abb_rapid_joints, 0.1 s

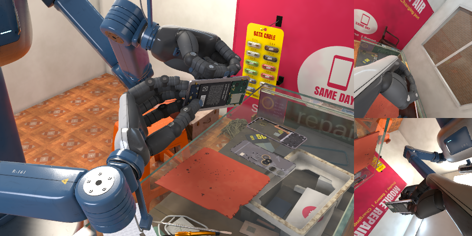R joints 55 15 -38 56 -40 86 -2, 846 46 229, 33 91 25, -94 34 0, 1, tips 21 54 177, 30 76 177, 6 76 178, -18 75 173, -39 75 155. L joints 42 13 -33 110 -20 -92 134, 889 132 270, 91 -31 -28, -25 -94 21, 0, tips 24 -57 154, 26 -75 156, 9 -63 97, -14 -59 86, -31 -57 78. Torso joints 451. Camera 1224 -500 603, -51 68 -53, 80 60 1
T_ROB_R: MoveAbsJ [55.1,15.1,-38.4,55.7,-39.7,85.8,-2.0], vmax, fine, tool0;
T_ROB_R: g_MoveTo 0.7;
T_ROB_R: Set_thumb [21.4,54.1,176.7];
T_ROB_R: Set_index [29.6,76.1,177.4];
T_ROB_R: Set_middle [5.8,75.9,178.2];
T_ROB_R: Set_ring [-18.1,74.6,172.7];
T_ROB_R: Set_little [-38.8,74.6,155.4];
T_ROB_L: MoveAbsJ [41.6,12.7,-33.5,109.8,-20.3,-91.9,134.2], vmax, fine, tool0;
T_ROB_L: g_MoveTo 0.0;
T_ROB_L: Set_thumb [24.4,-56.9,154.2];
T_ROB_L: Set_index [26.5,-74.9,156.2];
T_ROB_L: Set_middle [9.5,-62.6,96.6];
T_ROB_L: Set_ring [-14.5,-58.7,86.1];
T_ROB_L: Set_little [-30.7,-56.9,77.9];
Set_torso [450.7];

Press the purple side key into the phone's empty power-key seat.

T_ROB_R: MoveAbsJ [55.0,15.1,-38.3,55.7,-39.6,85.9,-2.3], vmax, fine, tool0;
T_ROB_R: g_MoveTo 0.3;
T_ROB_R: Set_thumb [20.0,79.6,166.6];
T_ROB_R: Set_index [28.4,58.8,169.8];
T_ROB_R: Set_middle [6.1,70.3,175.5];
T_ROB_R: Set_ring [-17.4,71.7,171.7];
T_ROB_R: Set_little [-38.8,75.3,155.4];
T_ROB_L: MoveAbsJ [41.6,12.7,-33.4,109.7,-20.2,-91.7,134.2], vmax, fine, tool0;
T_ROB_L: g_MoveTo 0.1;
T_ROB_L: Set_thumb [24.1,-58.7,153.1];
T_ROB_L: Set_index [26.6,-73.1,155.4];
T_ROB_L: Set_middle [9.3,-62.5,97.2];
T_ROB_L: Set_ring [-14.3,-58.7,86.2];
T_ROB_L: Set_little [-30.2,-56.8,77.7];
